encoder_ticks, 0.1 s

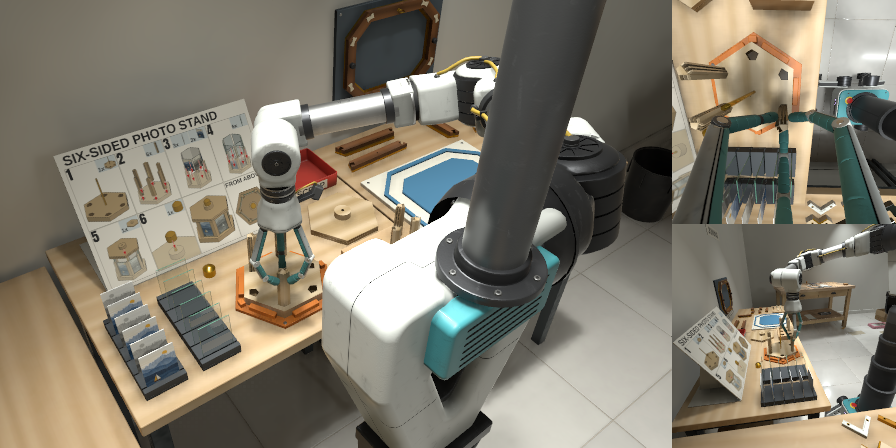R joints 76 42 -93 99 -104 81 90, 476 -131 106, 1 -2 -100, -85 52 -2, 18, tips 0 -17 199, 13 7 199, -13 7 199. Torso joints 457. Camera -220 324 937, 59 -49 -64, -62 -78 3
2915,2527,991,3176,869,2966,3071,18,0,-17,199,13,7,199,-13,7,199,457

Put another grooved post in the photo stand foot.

2916,2527,991,3176,869,2966,3071,24,0,-19,199,17,9,199,-16,9,199,457
